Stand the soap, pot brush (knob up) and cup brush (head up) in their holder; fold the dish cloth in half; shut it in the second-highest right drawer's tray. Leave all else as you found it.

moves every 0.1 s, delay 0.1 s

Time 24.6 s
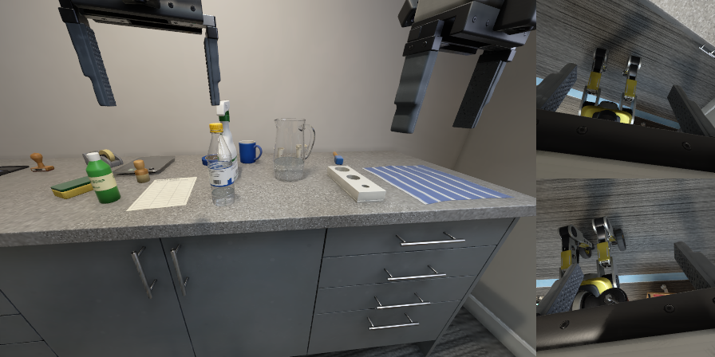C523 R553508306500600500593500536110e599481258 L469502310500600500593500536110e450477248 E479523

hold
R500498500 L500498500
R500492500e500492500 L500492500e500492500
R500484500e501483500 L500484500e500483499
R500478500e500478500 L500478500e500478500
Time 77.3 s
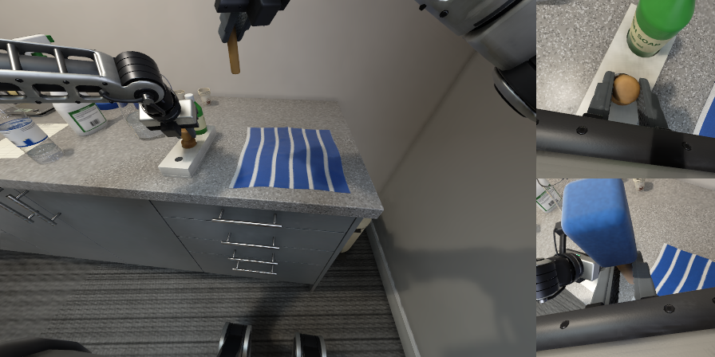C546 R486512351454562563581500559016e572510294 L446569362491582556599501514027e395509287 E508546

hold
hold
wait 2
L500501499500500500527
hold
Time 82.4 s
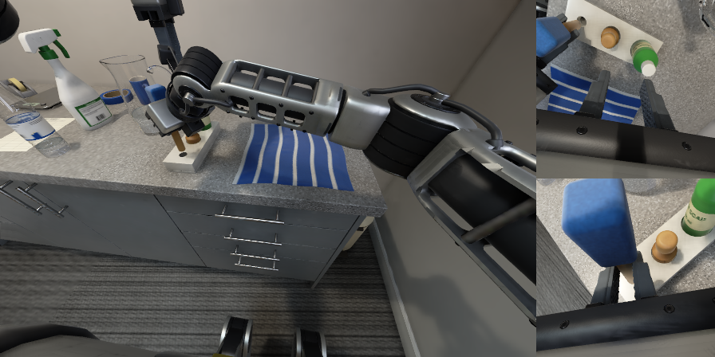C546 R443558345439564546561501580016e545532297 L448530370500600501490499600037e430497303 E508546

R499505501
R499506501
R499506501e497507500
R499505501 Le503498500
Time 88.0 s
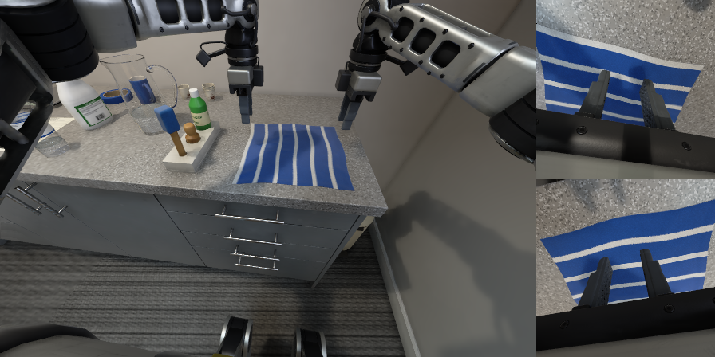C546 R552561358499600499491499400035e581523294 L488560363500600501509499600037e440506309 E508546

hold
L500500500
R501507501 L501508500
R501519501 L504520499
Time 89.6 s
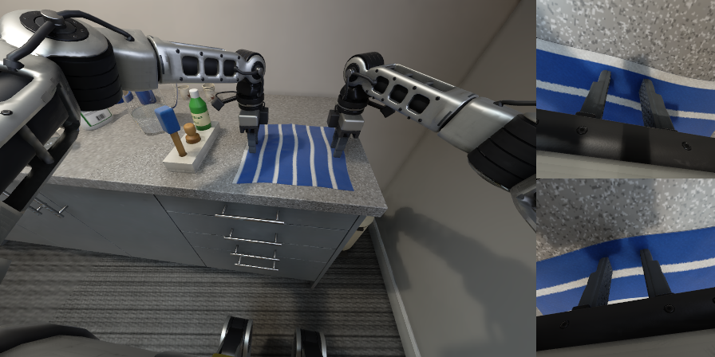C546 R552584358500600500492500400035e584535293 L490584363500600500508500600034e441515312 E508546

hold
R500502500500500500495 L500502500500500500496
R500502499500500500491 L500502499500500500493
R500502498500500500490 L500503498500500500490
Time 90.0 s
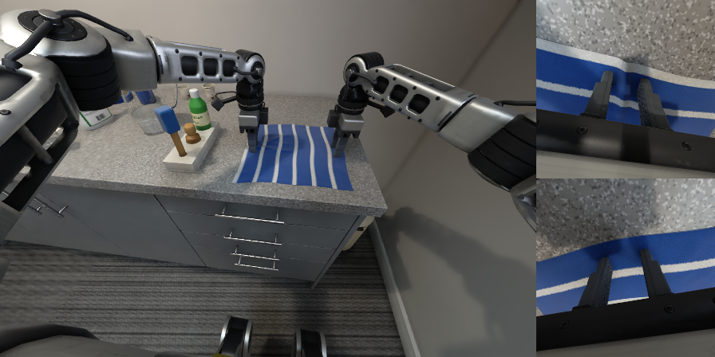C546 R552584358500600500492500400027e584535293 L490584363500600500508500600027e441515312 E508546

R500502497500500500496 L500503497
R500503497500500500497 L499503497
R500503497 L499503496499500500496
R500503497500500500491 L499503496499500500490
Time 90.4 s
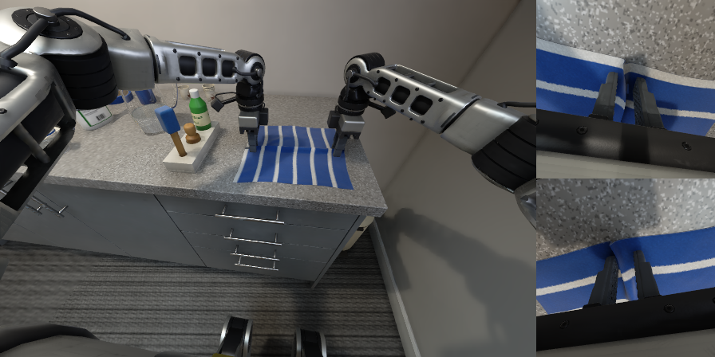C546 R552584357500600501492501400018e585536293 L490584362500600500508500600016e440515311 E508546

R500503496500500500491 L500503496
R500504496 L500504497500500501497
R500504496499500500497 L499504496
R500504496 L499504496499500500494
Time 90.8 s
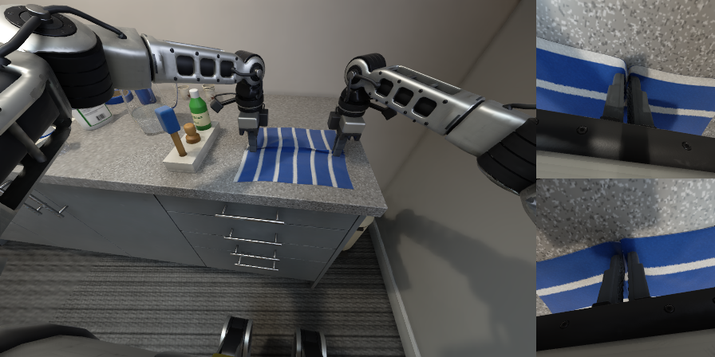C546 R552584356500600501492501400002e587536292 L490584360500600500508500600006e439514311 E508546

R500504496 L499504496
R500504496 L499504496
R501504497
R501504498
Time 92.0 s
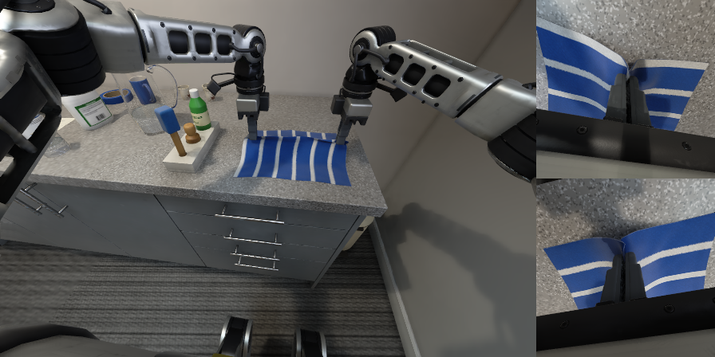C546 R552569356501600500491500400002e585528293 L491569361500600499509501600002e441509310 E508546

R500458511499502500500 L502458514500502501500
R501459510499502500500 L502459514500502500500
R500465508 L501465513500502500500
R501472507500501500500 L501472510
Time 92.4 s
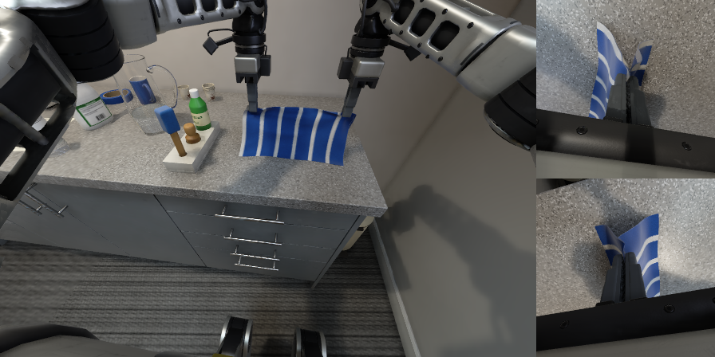C546 R552552360500600499488499401002e575517295 L492552367500600499512501599002e451505309 E508546

R501480504 L501480504
R500488500 L500489500
R499504496 L499504497
R500518493 L498518494
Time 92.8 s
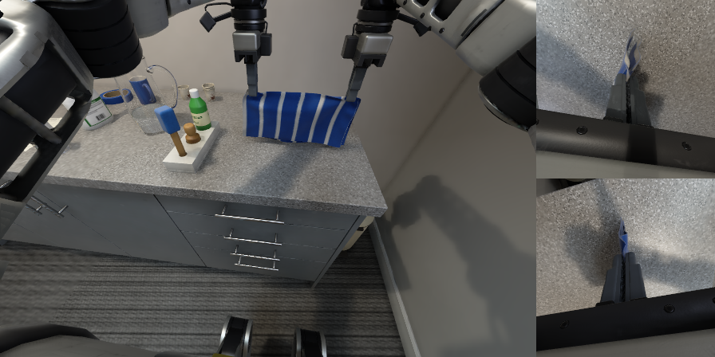C546 R552547360500600499488499401002e572514295 L492547368500600499513501599002e454504308 E508546

R500524488 L497523487
R498521481e532512492 L496522480500500500500
R497517474e534503488 L496518475e469493496
R497516470e532502487 L496516471
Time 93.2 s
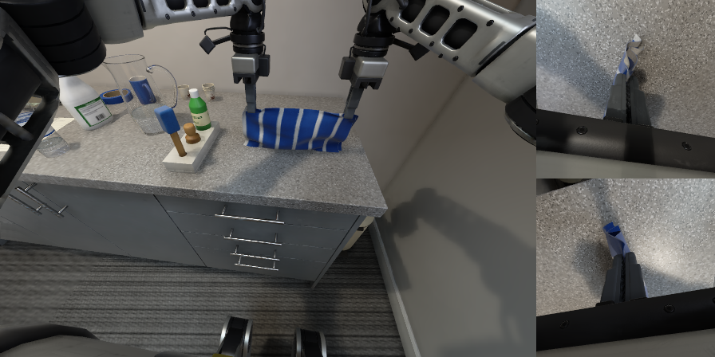C546 R551556352501600500488500401002e585519292 L490557360499600500513500599002e441503308 E508546

R497518469 L495517469
R496521469 L495520470
R496524471500500500500 L495524471
R497526471 L495526471
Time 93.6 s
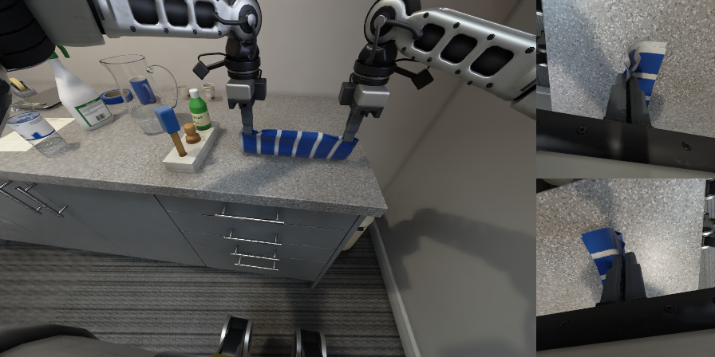C546 R549565339501600500487500401002e597524287 L488565347500600500513500599002e430502306 E508546

R497527471 L495527471
R497527471 L496527471
R497527472 L496527472e489503497
R497525474 L495525473
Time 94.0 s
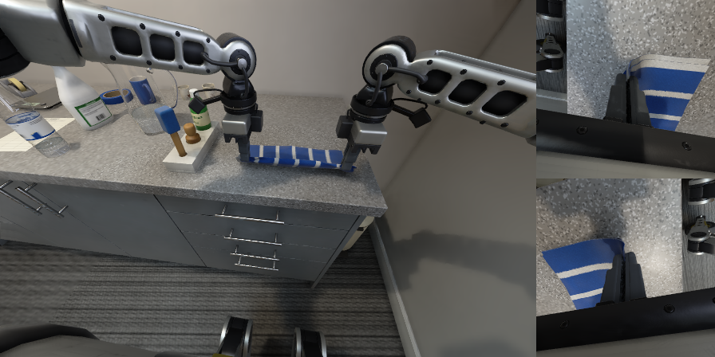C546 R548577327501600500487500401002e604530282 L487577334500600500513500599002e424504304 E508546

R498520478 L496520479
R499514484 L497515485
R500508492 L499508492
R500503498
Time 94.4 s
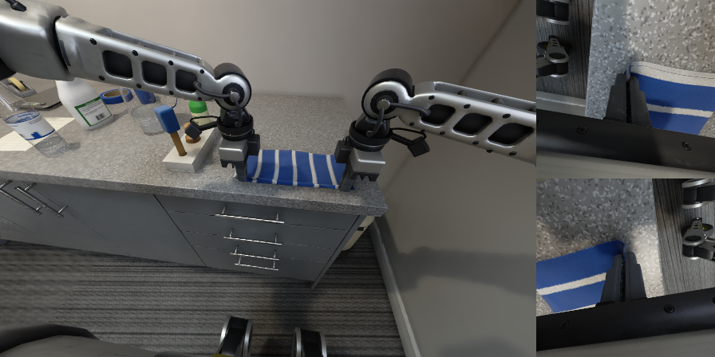C546 R547583320500600500487500401002e607533279 L486583328500600500512500599002e421505304 E508546

hold
L499500500
R500500500500500500526 L499500500500500500526
hold
hold
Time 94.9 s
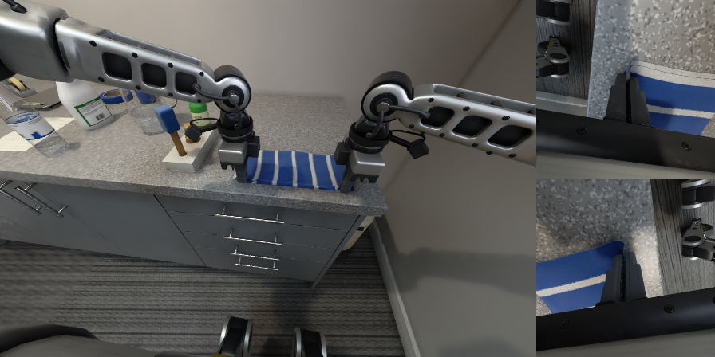C546 R547583319500600500487500401024e607533279 L485583327500600499512501599026e421505304 E508546

hold
R500498500500500500503 L500498500500500500503
R500488500 L500487500
R500476500500500500504 L501476500500500500504
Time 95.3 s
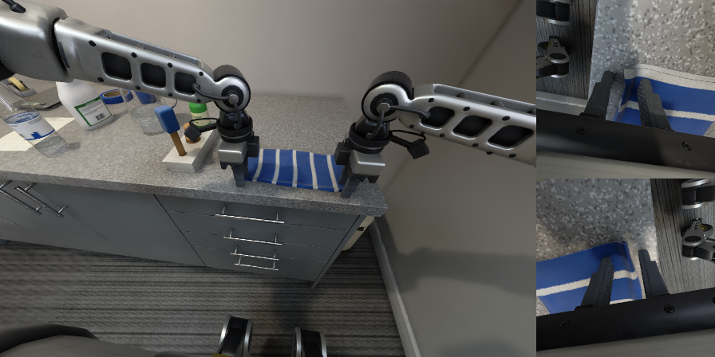C546 R547582319500600500487500401031e607532279 L485582327500600499512501599031e421504303 E508546

R500467500 L501468500
R500465500500500500503 L500466500500500500503
R499471500 L500470500e499486493
R500479500 L500478500
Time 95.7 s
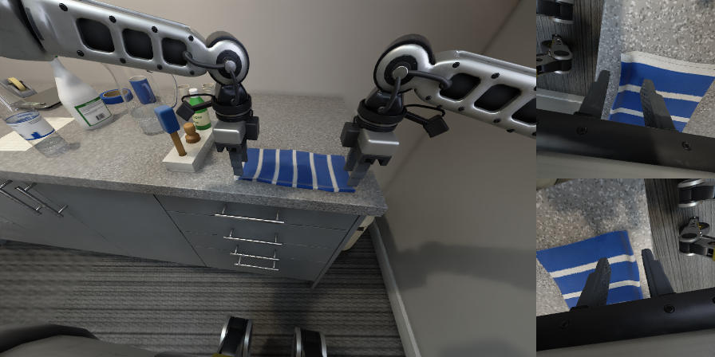C546 R547569319500600500487500401038e606526280 L485569327500600500512500599038e420499300 E508546

R500488500 L500488500
R500496500
hold
hold
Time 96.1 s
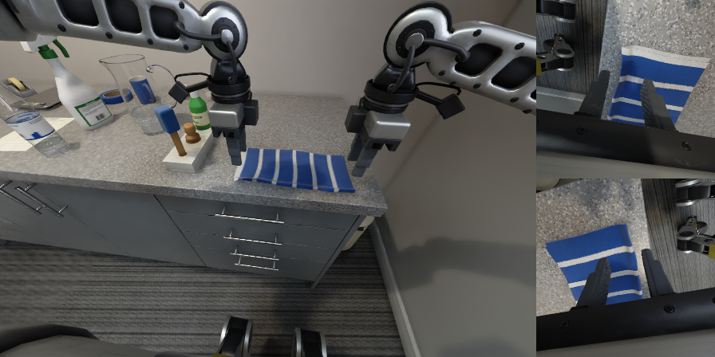C546 R547564319500600500487500401038e606524280 L485564327500600500512500599038e420497300 E508546

B496500500
B485500501
B470500501
B456500501
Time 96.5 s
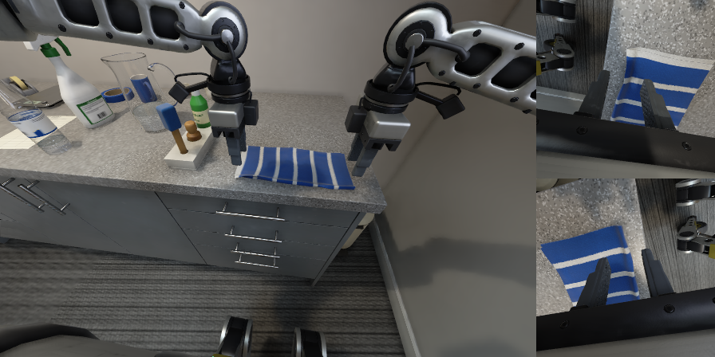C546 R547565319500600499487499401038e606524280 L485565327500600499512501599038e420497299 E508546

B447500501
B444500501
B447500501
B455500501
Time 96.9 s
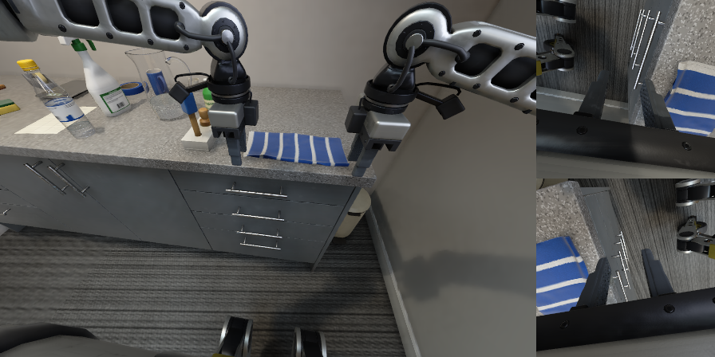C546 R547564319500600500487500401038e606525280 L485564327500600500512500599038e420498300 E508546

B467500501
B482500500
hold
hold
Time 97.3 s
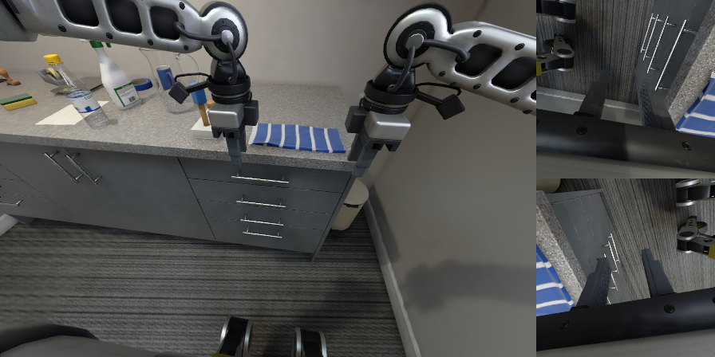C546 R547564319500600500487500401038e606525280 L485564327500600500512500599038e420498300 E508546

hold
hold
hold
hold
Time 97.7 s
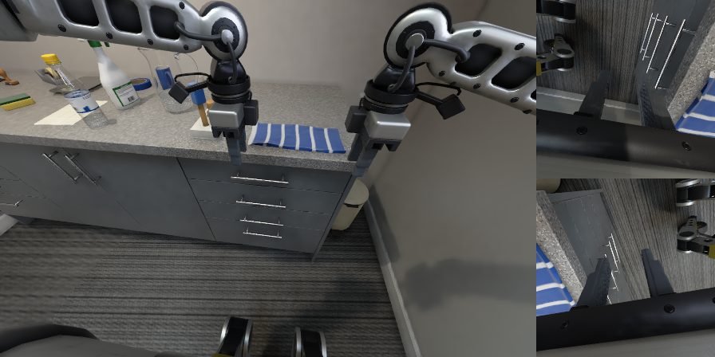C546 R547564319500600500487500401038e606525280 L485565327500600500512500599038e420498300 E508546

L498511502502502496500
L496523503504503492500
L493534504505504489500
L492539506507506487500
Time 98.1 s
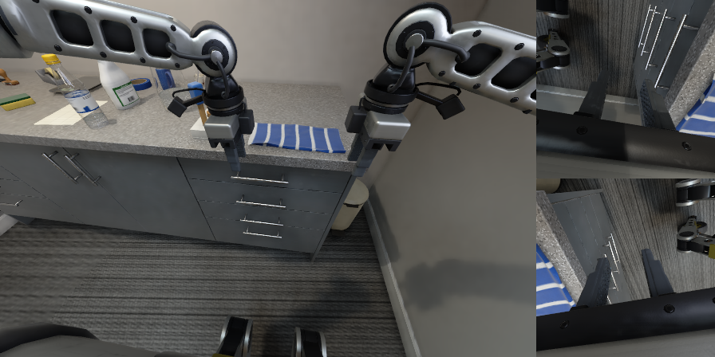C546 R547564319500600500487500401038e606525280 L484573329510599504516494599038e413503299 E508546

L491542506508506486500
L492543506509506485500e471528490
L492543506509506485500
L491543506509506486500
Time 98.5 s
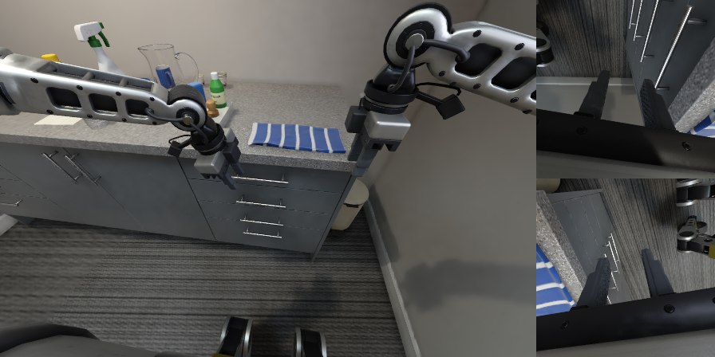C546 R547565319500600500487500401038e606525280 L480592331532594515522477595038e401516295 E508546

L491543506510506486500
L491542507510506486500
L492541509510505486500
L493540512510505487500e491531491
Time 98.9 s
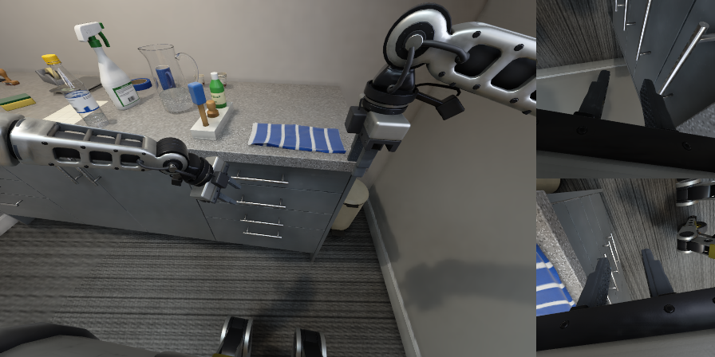C546 R547565319500600500487500401038e606525280 L477610334552582524524459588038e393530290 E508546

L495534512509504489500e496530494
L497527512508503490500e498529494
L498523512508503491496e498535490
L497523513508502492500
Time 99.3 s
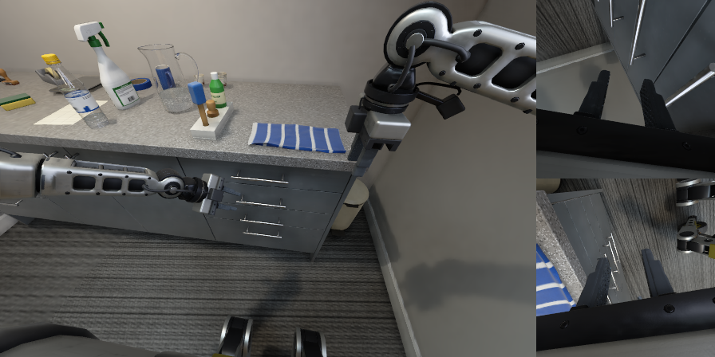C546 R547564319500600500487500401038e606525280 L475623339566569530521445581034e392544287 E508546

L497523514507502492500
L498523514507503492500e505545482
L499525515508503492500e512546484
L500527519510503490500e521551483
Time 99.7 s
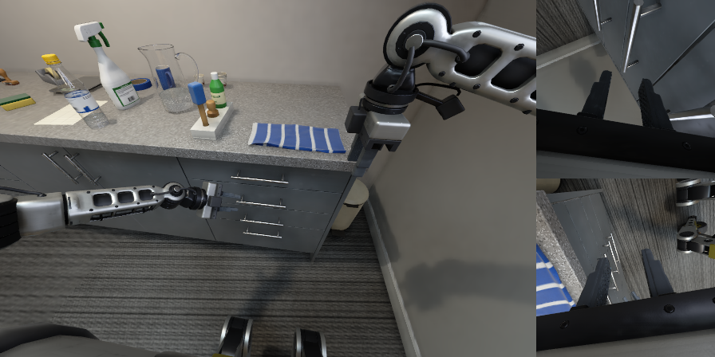C546 R547564319500600500487500401038e606525280 L475633346574558534516435574034e395564280 E508546

L501529520511503489497e530551486
L505526519510502491500e536542493
L511521516507501494500e537532499
L517518514e535521505
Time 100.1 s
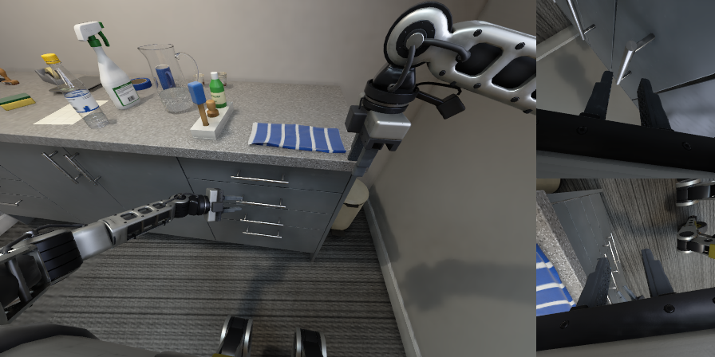C546 R547564319500600500487500401038e606524280 L477644354582542538509424564031e409582276 E508546

L520516512
L520511511
L516507508
L508504504
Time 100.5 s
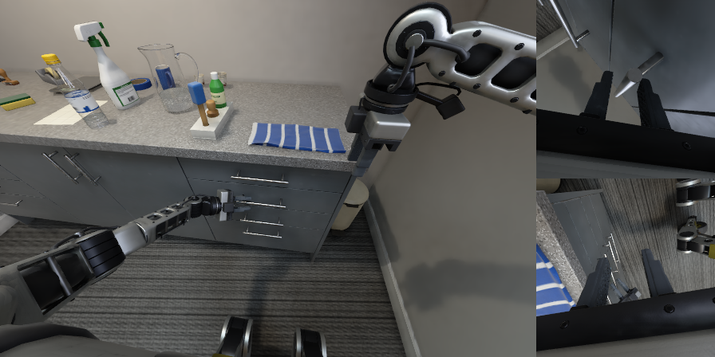C546 R547564319500600500487500401038e606524280 L485650358583541538509424564031e421586280 E508546

hold
hold
L500500500500500500469
hold
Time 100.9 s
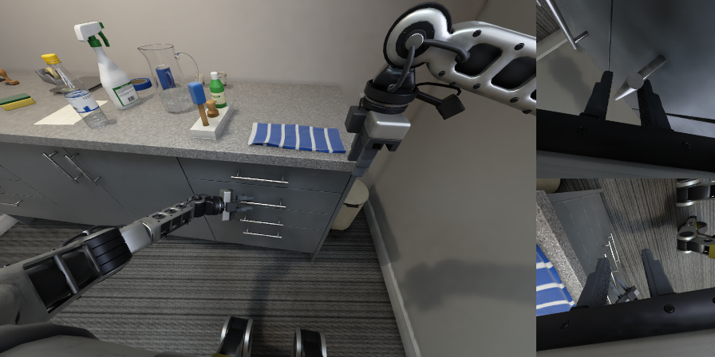C546 R547564319500600500487500401038e606525280 L485650359582542538509424564013e422586281 E508546

hold
hold
hold
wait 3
L500500501
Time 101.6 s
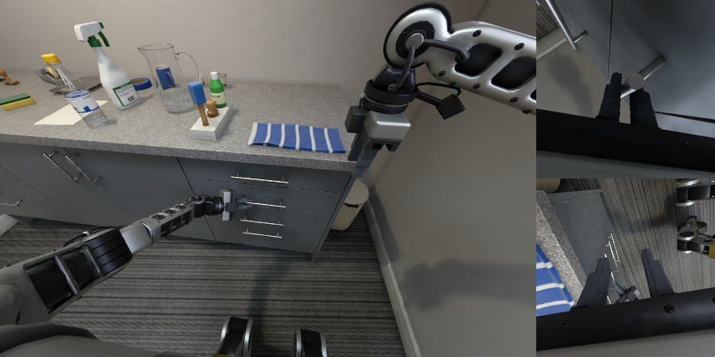C546 R547564319500600500487500401038e606525280 L485650359583541539508423564012e422586281 E508546

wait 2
L499500497
L498500489
L497500477
L495500463
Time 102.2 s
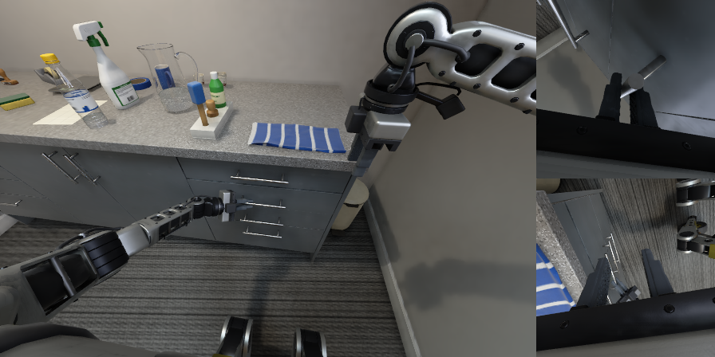C546 R547565319500600499487500401038e606524280 L485650355582541539508423563012e418587277 E508546

L493500453
L493500450
L493500453
L493500454
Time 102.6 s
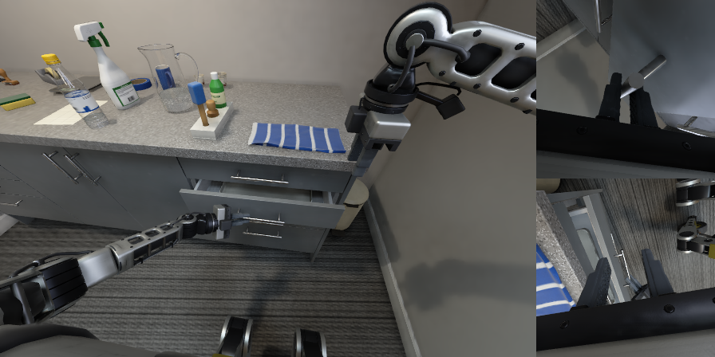C546 R547564319500600500487500401038e606524280 L482650336582541540508423563012e405587263 E508546

L493501453
L492501453
L492501453
L492501453499501501500
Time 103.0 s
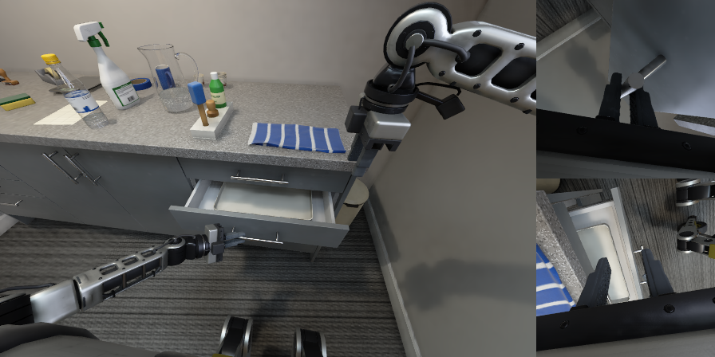C546 R547565319500600500487500401038e606525280 L480650316582541540508423563012e398586248 E508546

L492501455
L493501459
L493501466
L494501474
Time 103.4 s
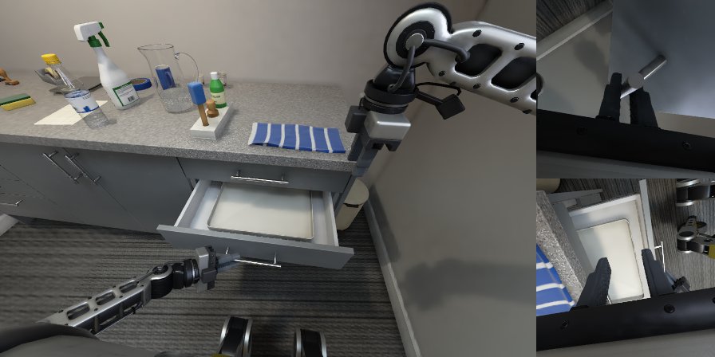C546 R547564319500600500487500401038e606525280 L478650299582541540508423564012e396585231 E508546

L495501484
L497501493
hold
hold
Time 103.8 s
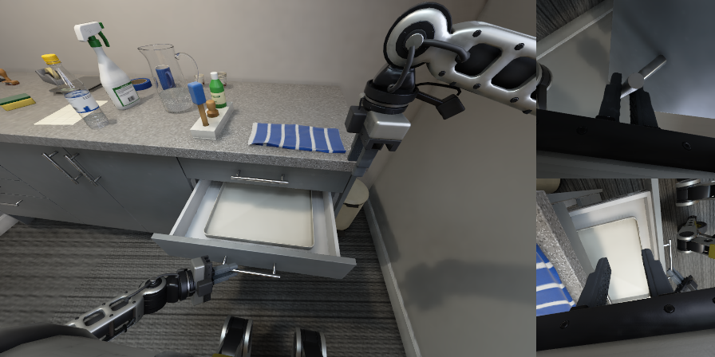C546 R547564319500600500487500401038e606525280 L477650295582541539508423564012e397584227 E508546

L500500500500500500500
hold
hold
hold
L500500500500500500522
